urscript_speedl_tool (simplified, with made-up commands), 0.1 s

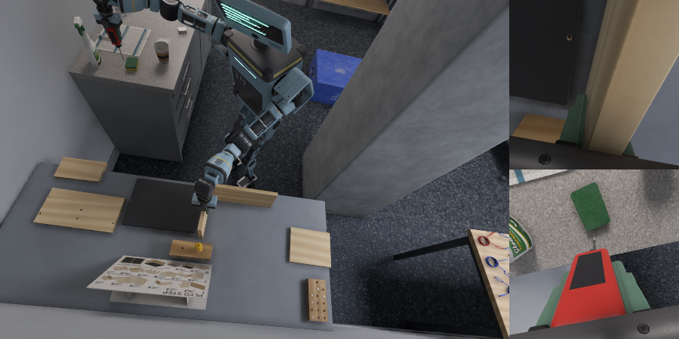R -619 910 1256, 0 100 1, 100 0 -8, 42. L -68 1184 399, -1 98 -18, 100 0 -9, 18. Base. Camera 2058, 13 87 48, 99 -15 0

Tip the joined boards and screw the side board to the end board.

right: speedl(in_tool([-0.112, 0.050, 0.043, -0.12, -0.25, -0.09]), a=5)
right: rq_move(181)
left: speedl(in_tool([0.000, 0.000, 0.000, 0.00, 0.00, 0.00]), a=5)
left: rq_move(255)
set_base([0.000, 0.000, 0.00])
